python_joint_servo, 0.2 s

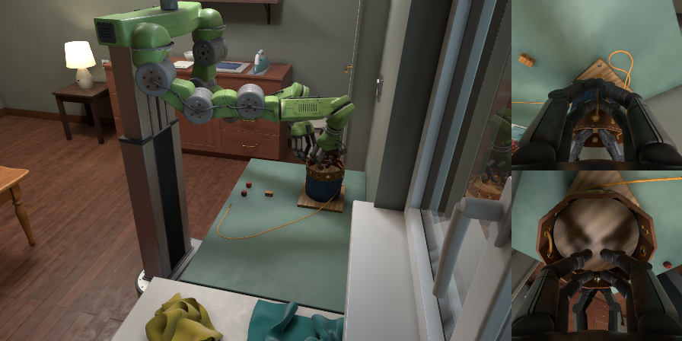R joints -20 53 31 9 57 -125 -166, 605 52 942, -21 17 -96, -63 -77 0, 10, tips 18 -13 146, 18 13 146, -18 13 146, -18 -13 146. L joints -5 -19 69 67 56 -127 -76, 529 116 923, 24 -20 -95, 64 77 0, 0, tips 19 3 147, 18 -7 148, -18 -5 147, -18 9 147. Torso joints 709. Base. Camera 818 -1249 1638, -30 82 -49, 94 35 0
right.servo_j([-0.343, 0.920, 0.539, 0.149, 1.002, -2.176, -2.897])
right.gripper.move(0.010)
right.move_thumb(0.018, -0.013, 0.146)
right.move_index(0.018, 0.013, 0.146)
right.move_middle(-0.018, 0.013, 0.146)
right.move_ring(-0.018, -0.013, 0.146)
left.servo_j([-0.083, -0.327, 1.209, 1.161, 0.974, -2.220, -1.326])
left.gripper.move(0.000)
left.move_thumb(0.019, 0.003, 0.147)
left.move_index(0.018, -0.007, 0.148)
left.move_middle(-0.018, -0.005, 0.147)
left.move_ring(-0.018, 0.009, 0.147)
torso.move(0.709)
base.move(0.000, 0.000, 0.000)

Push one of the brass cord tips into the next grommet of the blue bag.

right.servo_j([-0.343, 0.922, 0.538, 0.149, 1.002, -2.176, -2.898])
left.servo_j([-0.100, -0.311, 1.224, 1.131, 0.971, -2.253, -1.295])
left.move_thumb(0.019, -0.008, 0.142)
left.move_index(0.018, 0.009, 0.140)
left.move_middle(-0.018, 0.010, 0.139)
left.move_ring(-0.018, -0.004, 0.140)
